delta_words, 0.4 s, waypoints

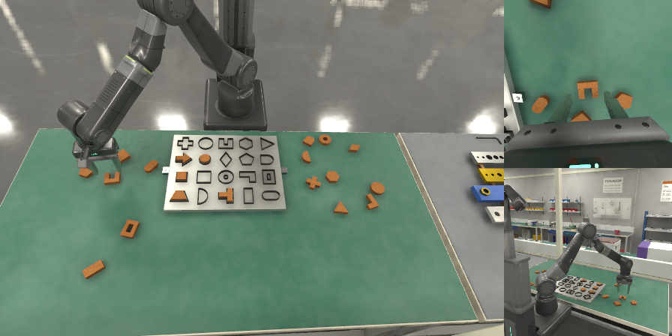R -403 792 553, 0 100 0, -98 0 -20, 61. Base. Camera 853, 6 80 59, 100 -7 0

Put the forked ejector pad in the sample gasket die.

R right 1 down 41 away 1
